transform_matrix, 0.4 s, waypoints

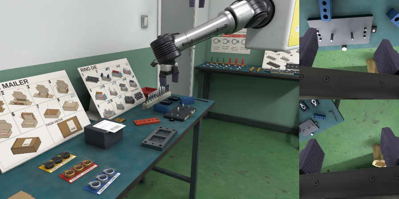R 598 -170 1394, 0 0 -100, 0 -100 0, 94. L 428 274 966, -1 -5 -100, 6 -100 5, 94. Base. Camera -418 1217 1271, 69 -65 -31, -68 -73 0
right matrix: 1.000 0.000 0.001 0.598 0.000 -1.000 0.000 -0.170 0.001 0.000 -1.000 1.394; gripper: 0.094
left matrix: 0.998 0.057 -0.012 0.428 0.056 -0.997 -0.047 0.274 -0.014 0.047 -0.999 0.966; gripper: 0.094
base: 0.000 0.000 0.000

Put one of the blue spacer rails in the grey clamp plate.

left matrix: 0.992 0.125 -0.001 0.404 0.125 -0.992 -0.001 0.305 -0.001 0.001 -1.000 0.940
